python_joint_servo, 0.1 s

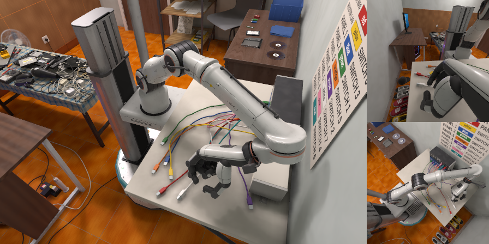R joints 32 45 57 -94 151 118, 461 -440 65, -22 -47 -86, -90 43 0, 8, tips 24 45 154, 25 88 157, 9 62 105, -14 58 93, -31 56 85. Torso joints 369. Base. Camera 557 -735 698, -29 62 -73, 93 37 -5
arm.servo_j([0.550, 0.780, 0.994, -1.641, 2.632, 2.063])
arm.gripper.move(0.008)
arm.move_thumb(0.024, 0.045, 0.154)
arm.move_index(0.025, 0.088, 0.157)
arm.move_middle(0.009, 0.062, 0.105)
arm.move_ring(-0.014, 0.058, 0.093)
arm.move_little(-0.031, 0.056, 0.085)
torso.move(0.369)
base.move(0.000, 0.000, 0.000)

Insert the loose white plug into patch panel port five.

arm.servo_j([0.548, 0.766, 1.037, -1.603, 2.575, 2.108])
arm.gripper.move(0.007)
arm.move_thumb(0.024, 0.046, 0.155)
arm.move_index(0.025, 0.086, 0.157)
arm.move_little(-0.030, 0.055, 0.084)
